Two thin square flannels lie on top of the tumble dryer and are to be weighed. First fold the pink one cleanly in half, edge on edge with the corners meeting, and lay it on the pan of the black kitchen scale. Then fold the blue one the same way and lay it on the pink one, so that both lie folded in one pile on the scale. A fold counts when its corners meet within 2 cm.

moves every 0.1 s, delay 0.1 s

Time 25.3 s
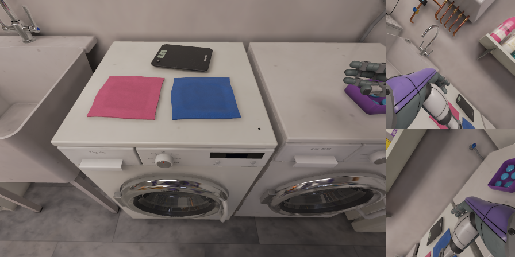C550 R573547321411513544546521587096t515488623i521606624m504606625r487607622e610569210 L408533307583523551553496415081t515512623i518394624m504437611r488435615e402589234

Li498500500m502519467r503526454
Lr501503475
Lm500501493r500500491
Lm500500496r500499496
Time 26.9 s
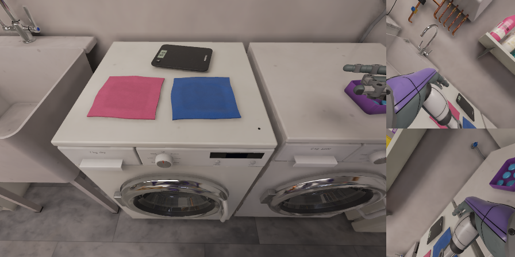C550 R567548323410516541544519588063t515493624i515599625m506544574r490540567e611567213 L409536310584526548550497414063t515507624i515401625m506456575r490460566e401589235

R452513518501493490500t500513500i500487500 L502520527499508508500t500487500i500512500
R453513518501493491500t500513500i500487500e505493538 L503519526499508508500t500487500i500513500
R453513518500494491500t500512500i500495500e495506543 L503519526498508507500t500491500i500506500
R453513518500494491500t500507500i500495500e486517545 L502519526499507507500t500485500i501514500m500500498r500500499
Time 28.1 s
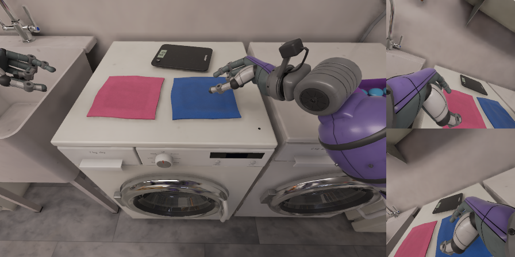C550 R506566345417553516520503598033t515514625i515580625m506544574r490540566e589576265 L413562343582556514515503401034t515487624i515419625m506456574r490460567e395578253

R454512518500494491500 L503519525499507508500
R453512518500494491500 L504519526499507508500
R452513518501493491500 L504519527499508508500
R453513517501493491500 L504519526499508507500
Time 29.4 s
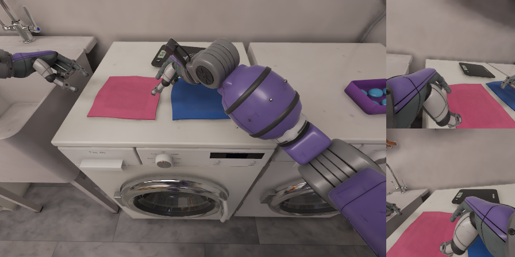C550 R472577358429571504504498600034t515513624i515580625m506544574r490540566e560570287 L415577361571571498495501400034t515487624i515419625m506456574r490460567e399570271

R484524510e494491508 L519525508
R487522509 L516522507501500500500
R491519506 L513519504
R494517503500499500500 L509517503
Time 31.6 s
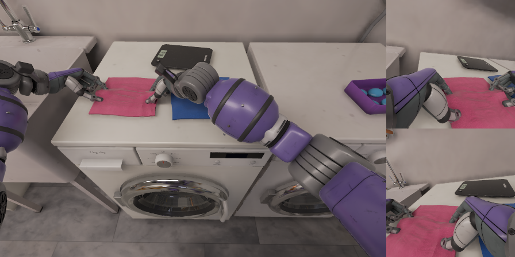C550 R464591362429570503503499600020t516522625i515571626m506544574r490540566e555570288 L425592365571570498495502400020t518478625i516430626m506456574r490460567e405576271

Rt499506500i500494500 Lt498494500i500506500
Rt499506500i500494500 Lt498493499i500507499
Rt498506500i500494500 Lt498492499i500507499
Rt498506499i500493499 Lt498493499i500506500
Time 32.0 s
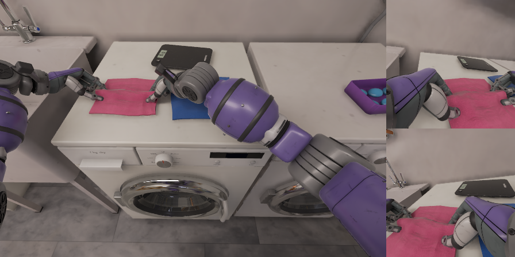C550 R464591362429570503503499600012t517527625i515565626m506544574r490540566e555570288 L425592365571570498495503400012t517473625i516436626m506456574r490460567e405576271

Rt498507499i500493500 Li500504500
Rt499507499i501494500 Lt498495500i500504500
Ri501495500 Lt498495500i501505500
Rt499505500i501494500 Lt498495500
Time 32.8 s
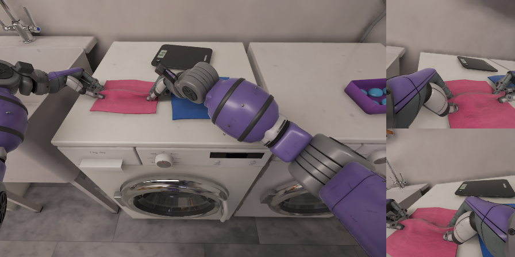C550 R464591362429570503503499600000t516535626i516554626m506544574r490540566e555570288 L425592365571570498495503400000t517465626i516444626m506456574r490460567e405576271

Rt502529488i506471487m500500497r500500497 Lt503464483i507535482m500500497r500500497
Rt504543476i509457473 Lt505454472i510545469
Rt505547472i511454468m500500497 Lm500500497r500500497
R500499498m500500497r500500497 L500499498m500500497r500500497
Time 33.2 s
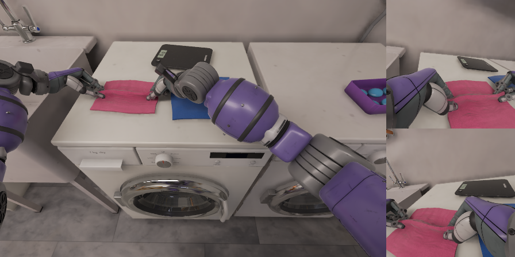C550 R464591362429570503503499600000t517536625i516553626m506544572r490540564e555570288 L425592365571570498495503400000t517462625i517446626m506456571r490460564e405576271

R500489495t505546472m500500497 L499489495498500500500m500500497
R500479493498500500500m500500497r500500497 L499480492497500500500m500500497r500500497
R500473490498500500500m500500497r500501497 L499473490498500501500m500500497
R500474488498500500500m500500497 L499474488497500501500m500500497r500499497
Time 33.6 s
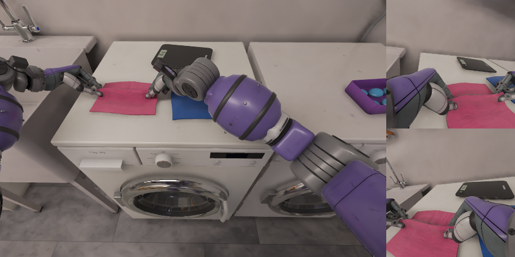C550 R464585360429571502503501600000t517538625i516554626m506544568r490541561e557568289 L425586362571571497495500400000t516461625i516445626m506456568r490460560e402574270

R499476485498500500500m500500497r500501497e510485506 L499475485497500500500m500500497r500499497
R499477481497500500500m500500497e511485506 L499477482497500499500m500500497e493498493
R499478478497500500500m500500497r500501498 L499478478497501500500m500499498r500499498
R499480476496500500500m500501498r500501498 L499479475496501500500m500499498
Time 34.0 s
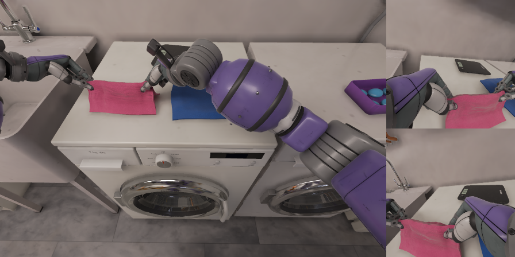C550 R464575353429571500504504600000t517538625i516554626m506544565r490542557e560563291 L424576355571571494496496400000t516461625i516445626m506456564r490459557e398573267

R499479475496499500500m500501498 L498479474496500500500r500499499
R499482478497499500500r500501499 L499482478497500500500r500499499
R499490488 L499490489
hold
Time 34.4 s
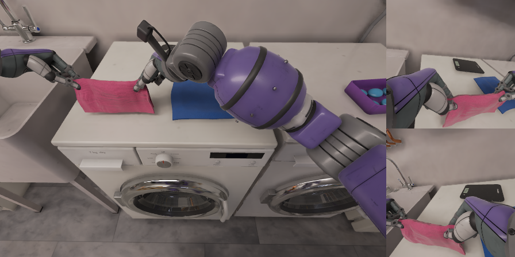C550 R464567343429570496503508600000t517538625i516554626m506545563r490543556e561561292 L424567345570571491496492400000t516461625i516445626m506455563r490457556e394572263

R500501501 L500501501
hold
hold
R500512505497500500500 L500512504497500500500
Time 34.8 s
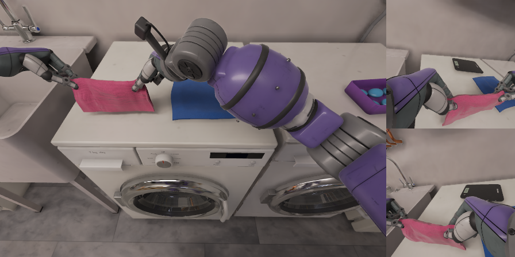C550 R464567343429570496503508600000t517539625i516554626m506545562r490543556e561561292 L424567345570571491496491400000t516461625i516445626m506455563r490457555e395572263

R501523510494500500500 L500523510494500500500
R501526514492500500500 L501525515492500500500
R501521518491500500500 L501520518491500500500
R501516522490500500500 L501517522490500501500
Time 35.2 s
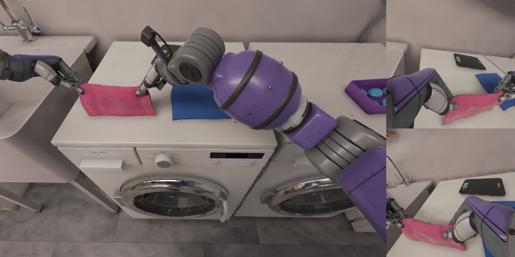C550 R464576347429570490503517598000t517539625i516554626m506545562r490543556e559562292 L424576350570569484495482402000t516461625i516445626m506455563r490457555e397571268

R501513525491500500500 L501514526491500501500
R502513527492501500500 L501512527492500501500t506456473
R502512527493501500500 L501512527493500500500
R502512526495500500500 L501512526
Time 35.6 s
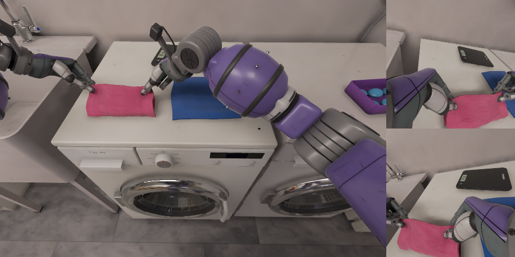C550 R464582358429568481503531595000t517539625i516554626m506545562r490543556e552558295 L424582360570567474495469405000t516462625i516445626m506455563r490457555e403563281

R501512524496500500500 L501513524
R501512522 L501512521502499501500
R501511521499501500500 L501511520504499501500
R501510520 L501510519507500500500
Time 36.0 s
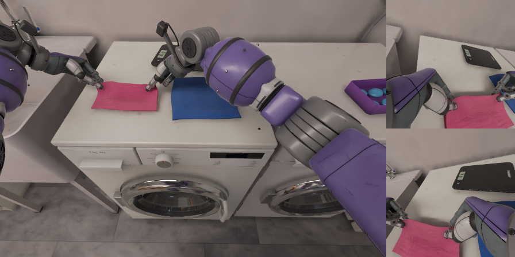C550 R465587368429566477503536593000t517539625i516554626m506545562r490543556e544555296 L425587370570567474495469405000t516462625i516445626m506455563r490457555e409557289

R501510518500500500500i511453468 L501509517508500500500
R501506511 L500506510506499500500
hold
hold
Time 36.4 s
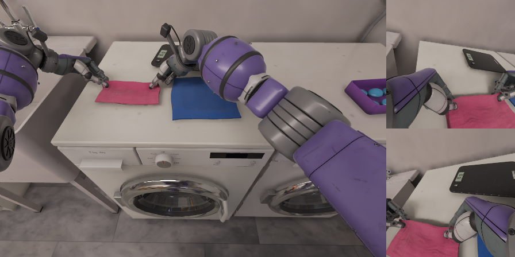C550 R465590373429566476502536593000t517539625i516554626m506545562r490543556e539552297 L425590375570568480495477403000t516461625i516445626m506455563r490457555e411556291

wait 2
R500501500
R500501500
hold
R500501500
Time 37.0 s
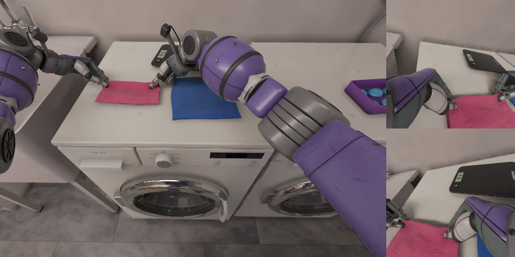C550 R465590374429566477503536593000t517539625i516554626m506545562r490543556e539552297 L425590376570569481496477403000t516461625i516445626m506455563r490457555e411556291

hold
L500500501
hold
R501499501t504539478i509458474m500500501r500500501 L500499501t505462478i509539475m500500501r500500501
R502497502t500513493i503483491m500500504r500498504 L499497502t501487494i503515493m500502504r500501505
R503493503t498480500i499515500m500499509r500497509e504491503 L497493503t499520500i499481500m500501506r500502508
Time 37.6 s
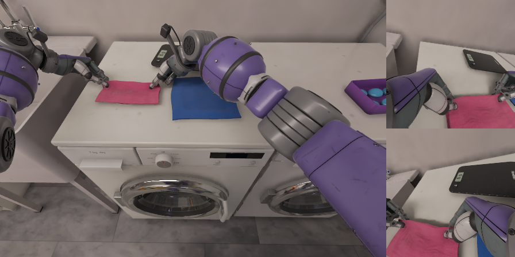C550 R465590374429566477503536593000t517538625i516554626m506545563r490543556e539552297 L425590376570569481496477403000t516462625i516445626m506455563r490457556e411555291

R505489504t498469500i498529500m500499507r500499507e506487505 L495489505t499531500i499470500m500501506r500501507
R511486505t498465499i498536498r500499506e511487504 L495486505500499501500t498535499i498464498r500501506
R516484504501500500500t500480499i500524499m500500502r500500503e517490503 L496484504501496501500t499520500i499479499m500500502
R525484503503500500500t500494499i501508499m500500504 L497486502501492501500t500506499i500494499m500500505r500501502
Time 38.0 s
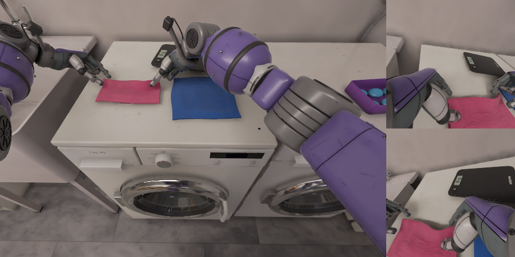C550 R469585375429566477503536593040t515508625i514584625m506544570r490541565e543547299 L424585378570569482497477403041t515492624i515415625m506456570r490459565e411552293

R533485500504500500500t500501500 L499489498501489501500t500499500
R541489498504500500500 L502493495501486502500
R547491496505500500500 L506495492502483502500t500499500
R549493495505500500500e544510487 L507497490502482502500
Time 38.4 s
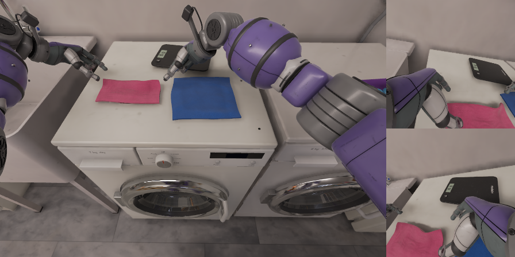C550 R484579375429568481503530595044t515507624i515587625m506544574r490541566e561548297 L423581377570571495515479403044t515493624i515413625m506456574r490460566e406563284

R550494494505499500500 L508497490502481502500i500501500
R550493495506499500500 L507497491503481501500
R550493495506500499500 L508497491503481501500
R550493495505500499500 L508498490502481502500
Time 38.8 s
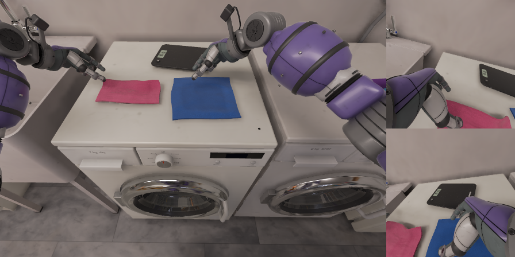C550 R505576373429570487503521598043t515507624i515587625m506544574r490541566e578551290 L426580374566573518542484411043t515493624i515414625m506456574r490460566e403572273

R549494494505499500500 L508497491502482502500
R549494495505499500500 L508498492502482502500
R549494495505500500500 L509499492502481502500
R549493495506500500500 L508498491502481502500
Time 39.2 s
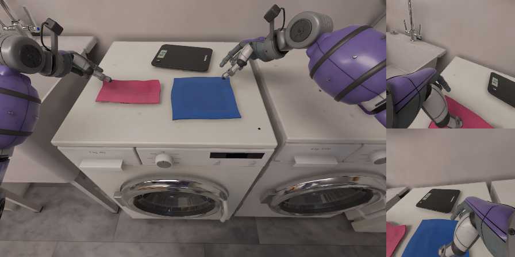C550 R527574371430571493503514599043t515507624i515587625m506544574r490541566e591551282 L429579371556574538566489425043t515493624i515414625m506456574r490460566e405578269

R550494495506500499500 L508498491502482502500
R550494495505500499500 L508498492502481502500
R549494495505500500500 L508499492501481502500
R538495496504500500500 L508498492501481502500
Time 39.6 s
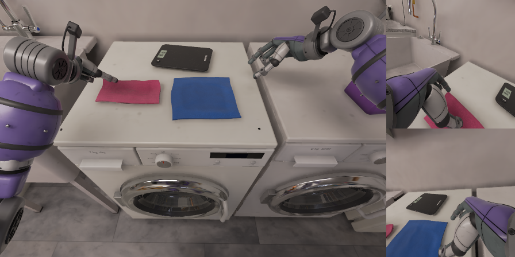C550 R548571369431572499503505600043t515507624i515587625m506544574r490541566e600550273 L432578368541574554584493446043t515493624i515414625m506456574r490460566e412583269

R519497498 L509498492502481503500
R504500499 L509499493502482503500
R500500500500500500500 L508499493502482502500
L508498493502481502500
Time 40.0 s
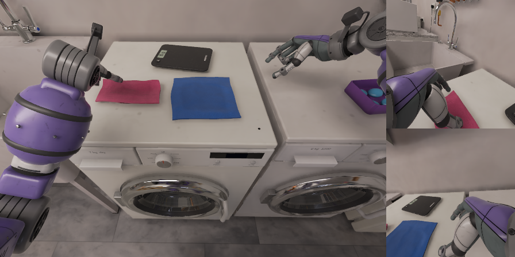C550 R555570368431572501503502600043t515507624i515587625m506544574r490541566e602550271 L435577365522573565596497471043t515493624i515414625m506456574r490460566e421585272

L509498493501481503500e520499512
L508499494501485502500
hold
hold
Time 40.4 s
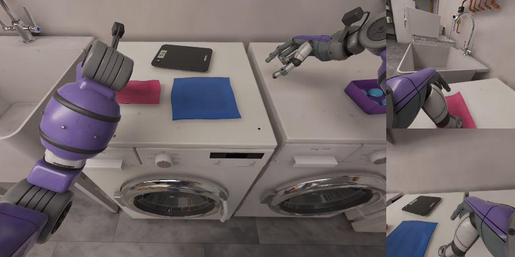C550 R555570368431572501503502600043t515507624i515587625m506544574r490541566e602550271 L437576362504572569600500494043t515493624i515414625m506456574r490460566e427586276

L499499500500500500500
hold
hold
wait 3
L509510506t500495500i500505500
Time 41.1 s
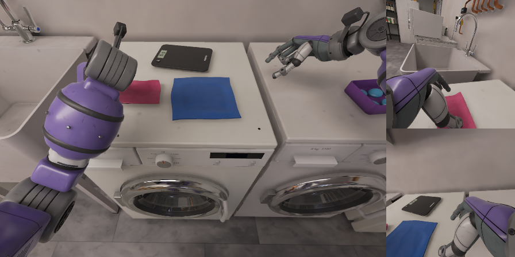C550 R555570368431572501503502600043t515507624i515587625m506544574r490541566e602550271 L437576362504572569600500495043t515493624i515414625m506456574r490460566e427585276

L518518512499500500500t501489500i501513500m500500499r500500499
L520520514t500498500i500503500m500501500r500500501
L516517515499500500500t500495500i500506500r500500501
L511515514t499502500i499496500m500500501r500500501
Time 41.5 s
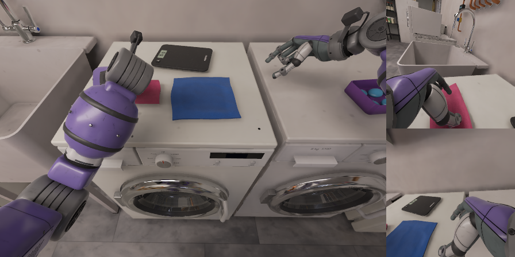C550 R555570368431572501503502600043t515507624i515587625m506544574r490541566e602550271 L444584368503573568600500495033t515487624i515421625m506457574r490460566e433586278

L508512514
L505509514
L502507513
L499505510
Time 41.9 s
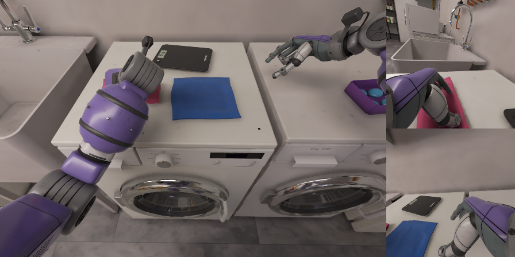C550 R555570368431572501503502600043t515507624i515587625m506544574r490541566e602550271 L447588374503573568600500495035t515488624i515419625m506456575r490460566e437585280

L498502508e497496505
L495498504e494496504
L491493500e493498501
R500499500 L487489494
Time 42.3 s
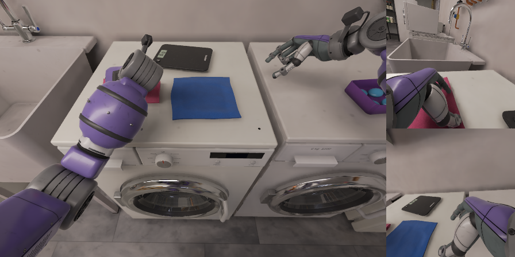C550 R555570368431572501503502600043t515507624i515587625m506544574r490541566e602550271 L444587375504573568600500495035t515488624i515419625m506456575r490460566e435583281

L484487488
L481487484
L481488483
L488493489
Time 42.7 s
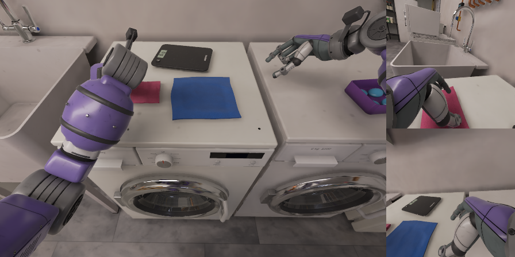C550 R555570368431572501503502600043t515507624i515587625m506544574r490541566e602550271 L437582369504573568600500494035t515488624i515419625m506456575r490460566e429584278

L496498496
hold
hold
L496510501
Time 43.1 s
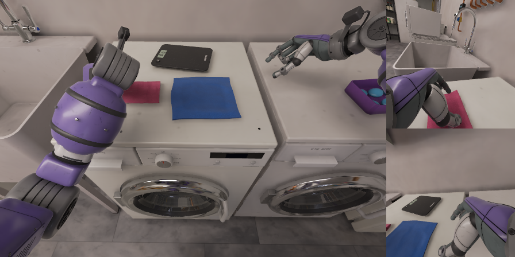C550 R555570368431572501503502600043t515507624i515587625m506544574r490541566e602550271 L436581368504573568600500495035t515488624i515419625m506456575r490460566e428585277

L494519502501499500500
L494521502
L496517501501499500500
L498514500e497502495
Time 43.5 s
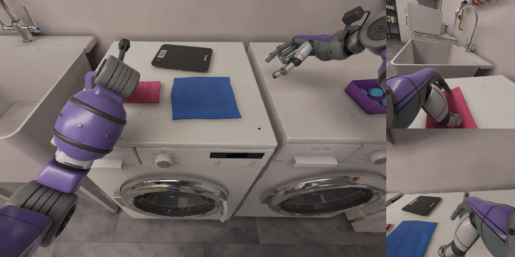C550 R555570368431572501503502600043t515507624i515587625m506544574r490541566e602550271 L434589369503572569600500496035t515488624i515419625m506456575r490460566e428587274

L500511500
L500507500
hold
hold
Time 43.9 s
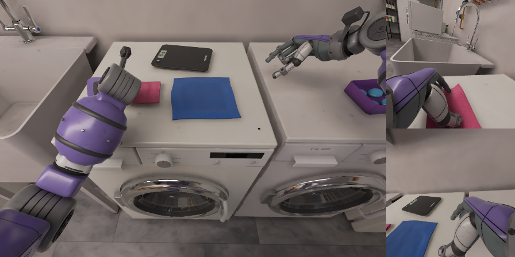C550 R555570368431572501503502600043t515507624i515587625m506544574r490541566e602550272 L433591369503572570600500496035t516488624i515419625m506456575r490460566e427588273

L501503501t499496500i500503500
L503503500t499494500i500505500
hold
L503503500i499505500
L504503501t498496500i499505500
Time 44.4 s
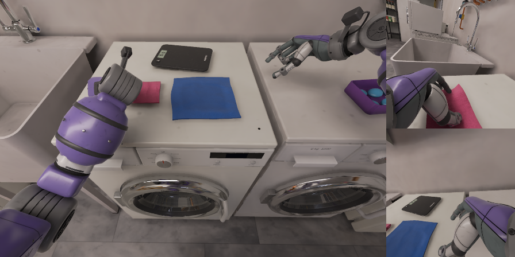C550 R555570368431572501503502600043t515507624i515587625m506544574r490541566e602550272 L434591369503572570600500496030t517484624i516422625m506456575r490460566e427588273

L504503501t498496500
L504504500i500505500
L504504500t499496500i500505500
L504504500t499496500i500505500
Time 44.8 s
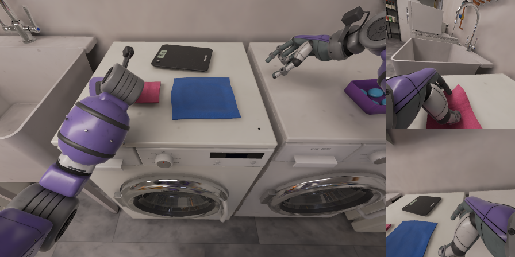C550 R555570368431572501503502600043t515507624i515587625m506544574r490541566e602550272 L435591369502572570600500496025t517480625i515424626m506456575r490460566e428588274

L504503500t498496500i499505500
Lt498496500i499506500
L503504500t498496500
L504504500t498496500i499507500
